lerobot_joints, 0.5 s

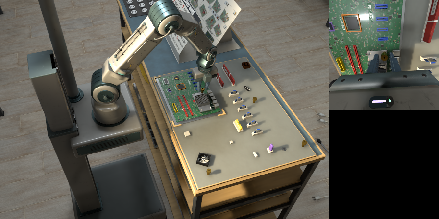R joints 12 35 22 115 -22 35 -67, 514 44 74, -1 0 -100, 100 2 -1, 27. Torso joints 541. Base. Camera -25 -1017 1257, 20 63 -75, 95 -32 -1
{"j1.pos": 12.4, "j2.pos": 34.6, "j3.pos": 22.2, "j4.pos": 114.7, "j5.pos": -22.1, "j6.pos": 35.1, "j7.pos": -66.7, "grip.pos": 24, "t1.pos": 541.4, "forward.pos": 0.0, "left.pos": 0.0, "turn_left.pos": 0.0}

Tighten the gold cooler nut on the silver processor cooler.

{"j1.pos": 24.2, "j2.pos": 38.6, "j3.pos": 37.6, "j4.pos": 114.8, "j5.pos": -37.1, "j6.pos": 39.4, "j7.pos": -116.7, "grip.pos": 24, "t1.pos": 541.4, "forward.pos": 0.0, "left.pos": 0.0, "turn_left.pos": 0.0}
